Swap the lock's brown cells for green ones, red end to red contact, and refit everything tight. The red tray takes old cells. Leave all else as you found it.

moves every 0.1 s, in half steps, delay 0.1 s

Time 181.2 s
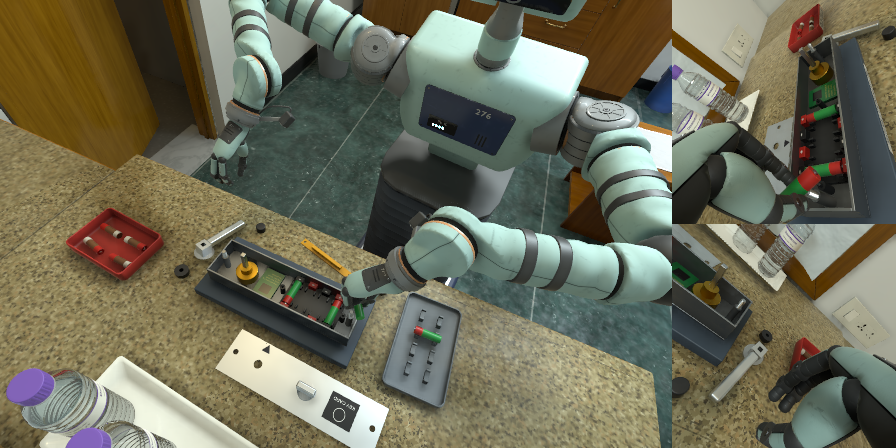C552 R460633381500600500435500424019t513524604i520555605m506555605e467573471 L520635313501600500599499511004t512472604i513450606m506462553e618590306

L421508535500564502500
L425516533500562502500
L449526526500546502500
L475532515500528502500
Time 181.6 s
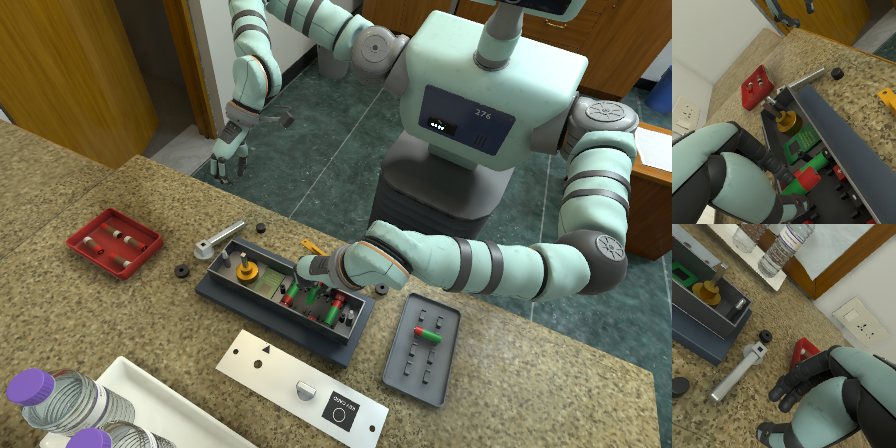C552 R460634381500600500435500424019t513524604i520555605m506555605e467573471 L503638319500600500594500465004t512472604i513450606m506462553e598598313

L494522506500514502500
hold
L504498502498500500500
L502496502
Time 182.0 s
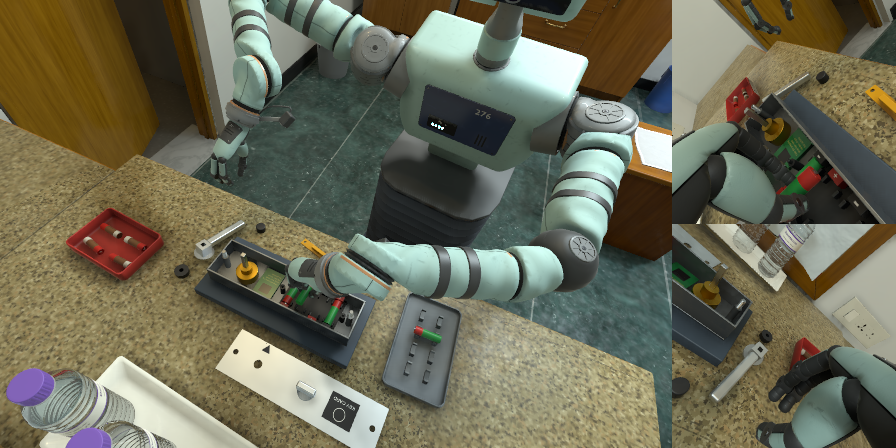C552 R460633380500600500435500424019t513524604i520555605m506555605e467573471 L501642321500600500590500457004t512472604i513450606m506462553e593602316

L502498500t502490497i502511496
L504510500502496498500t502488496i502513495
L504522500504494498500t502487496
L504526502
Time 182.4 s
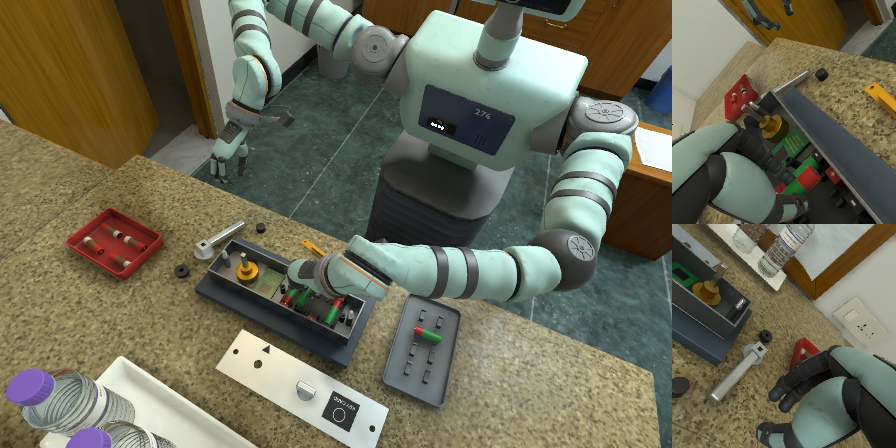C552 R460634381500600500435500424019t513524604i520555605m506555605e467573471 L500644320501600501591499458003t513472604i513451605m506462553e593602316

L502520502502500500500t501490497i501509497
L502510502t500497499i500503499
Lt500501500i500499500
Lt500501500i500499500
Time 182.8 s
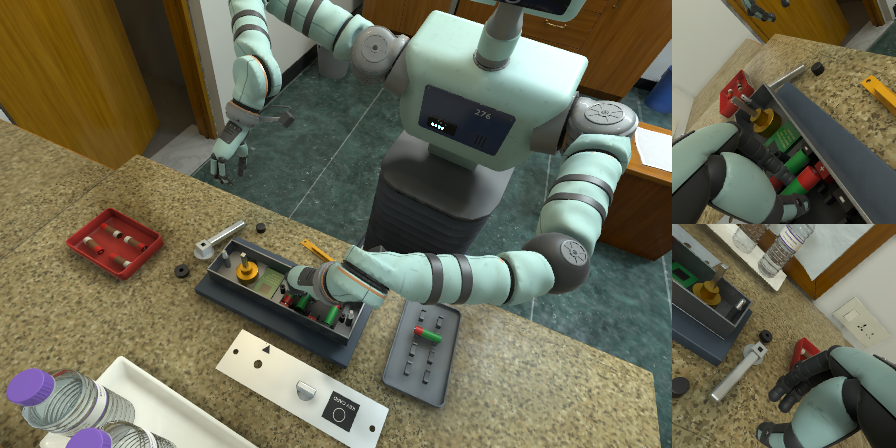C552 R460633381500600500435500424019t513524604i520555605m506555605e467573471 L500648321501600502591500459005t513473605i513450605m506462553e593605317

Lt500502500i500498500
Lt500502500
L504496500
Li500499500m500500501
L504494500m500500502
L502486500
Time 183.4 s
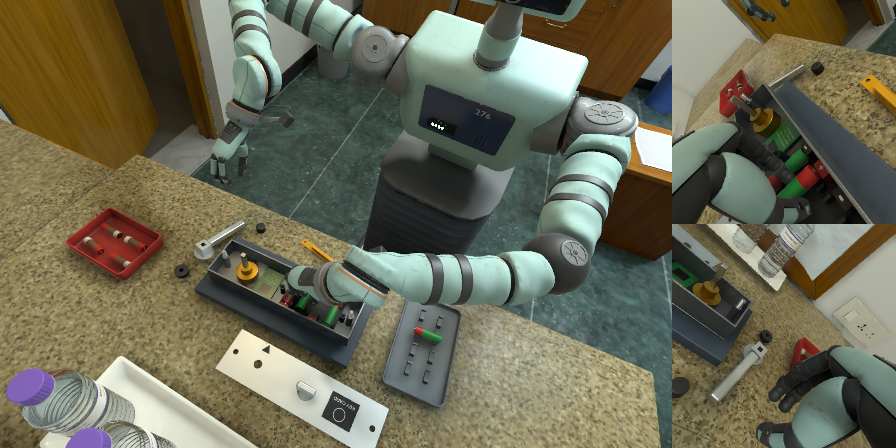C552 R460634381500600500435500424019t513524604i520555605m506555605e467573471 L501648321501600502591500459008t512475605i513447606m506462553e593606317

L502478502t500497500i500503500m499502509
L502478502498502502500t500495500i500506500
L502482502496504502500t500495500
L502490502496504502500t500495500i501506500
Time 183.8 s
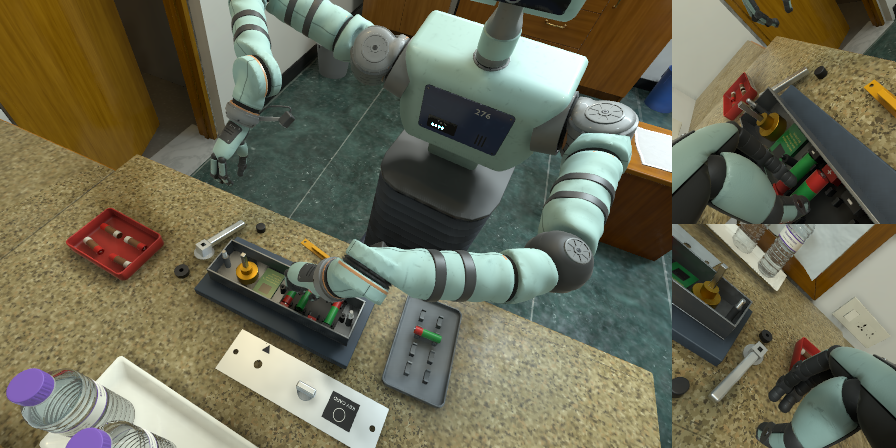C552 R460633381500600500435500424019t513524604i520555605m506555605e467573471 L500645321501600501591500458003t512472605i513451606m505464561e593604317

Lt500495500i501506500
L504500502t500495500i501505499
L504504502t500495500
L504506500t500498499i500504499
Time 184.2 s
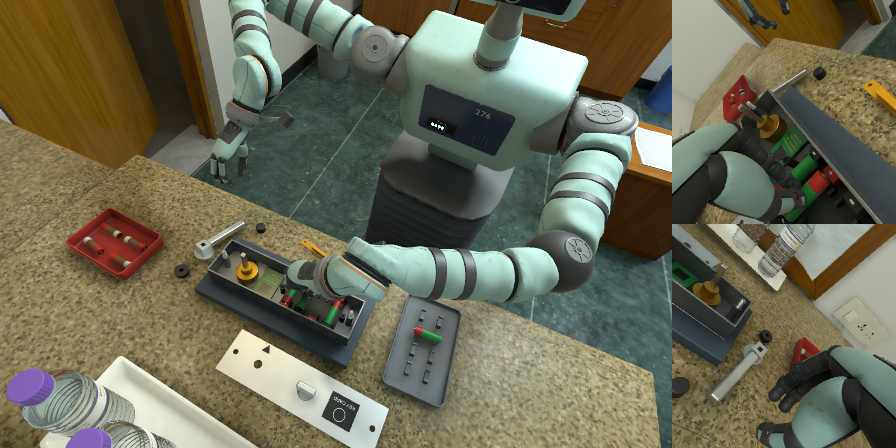C552 R460634381500600500435500424019t513524604i520555605m506555605e467573471 L500645321500600500590500457000t512468605i514458605m505464562e593604317

L502504500t500495498m500500499e496498502
L502504500t501493498i501504499e496498502
L504506500t501484495i502512495m500500497e496506504
L504508500
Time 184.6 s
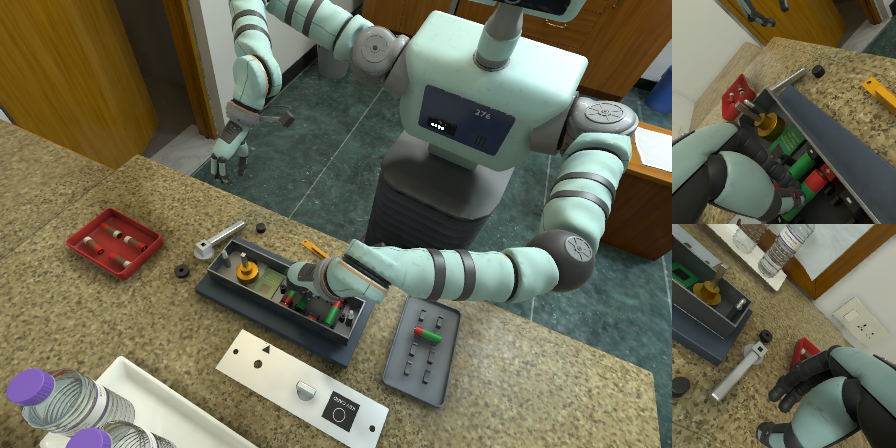C552 R460633381500600500435500424019t513524604i520555605m506555605e467573471 L500646321500600500590500457000t512467605i515458605m505464561e593603317

L504510502t501487495i501514494m501500497
L502510502t501493497i499509496m501500497
L502512500
L504512500t502492498
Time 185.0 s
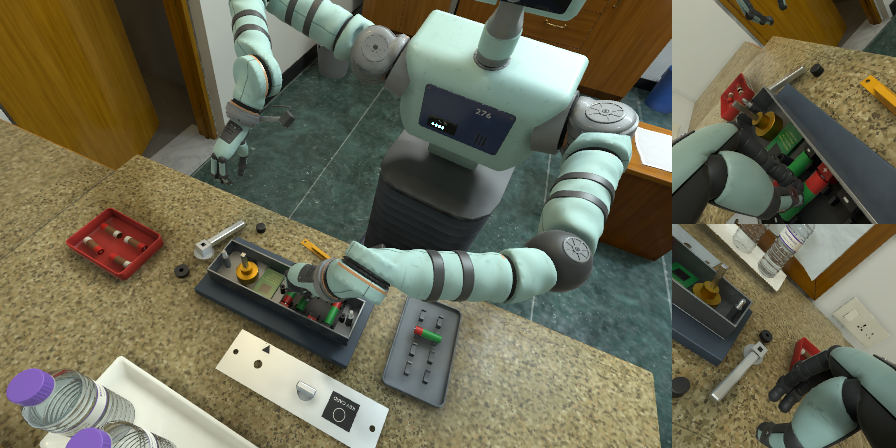C552 R460633381500600500435500424019t513524604i520555605m506555605e467573471 L500647321500600500590500457000t511466604i516460605m506464557e592604317

L504512498m500499499
L504514498
L504516498
hold
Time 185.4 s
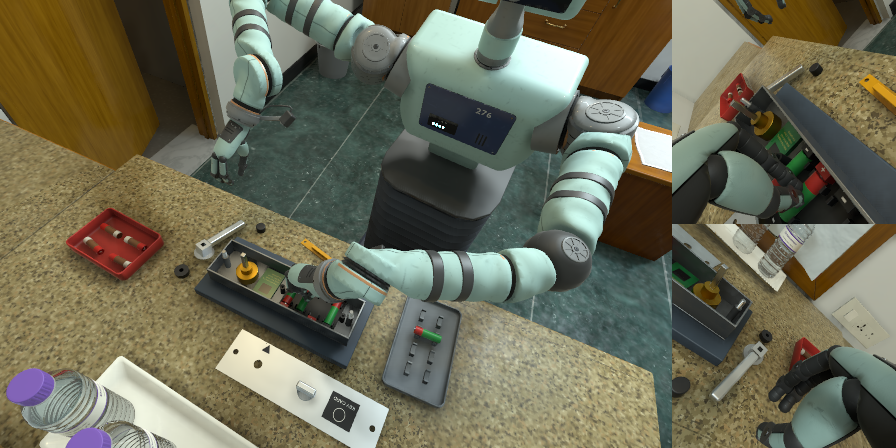C552 R461633381500600500435500424019t513524604i520555605m506555605e466573471 L500648321499600500590500457000t511466605i516459605m506463556e592605317

hold
L504510498
L504502498
L504496498t502496498i499505498m500500502
L504492498t502503499i499496500m499501504
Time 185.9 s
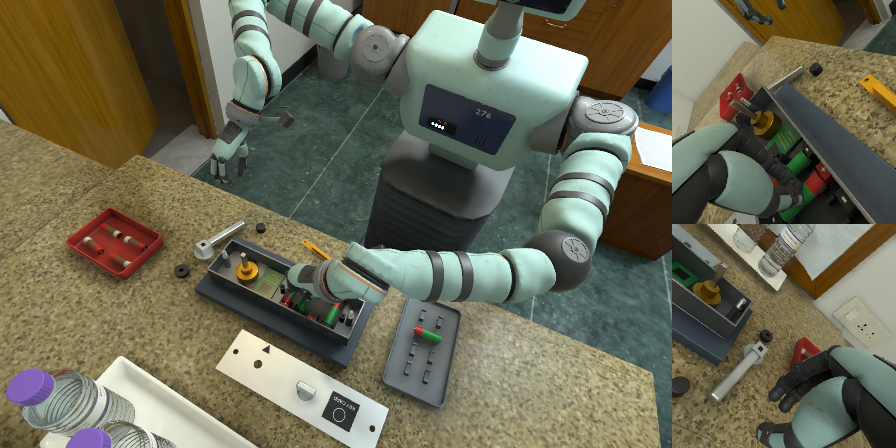C552 R460634381500600500435500424019t513524604i520555605m506555605e466574471 L500648321500600500590500457000t511466605i516459605m506463556e592605317

L504492500t501508500i498489501m499500505
Lt501508500i498489500m500500504
L504502502
L504510502m500500501
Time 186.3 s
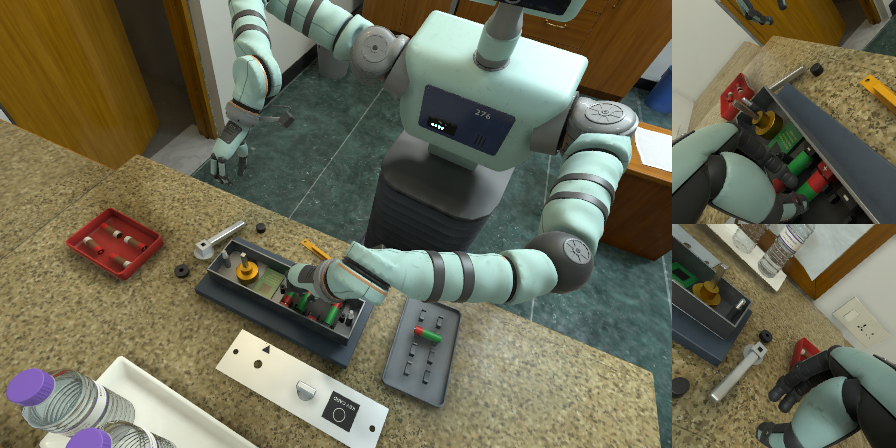C552 R460633381500600500435500424019t513524604i520555605m506555605e467573471 L500647320500600500590500457004t512473604i513449605m505463562e593604317

L502512500
L502510500
L504506502
hold
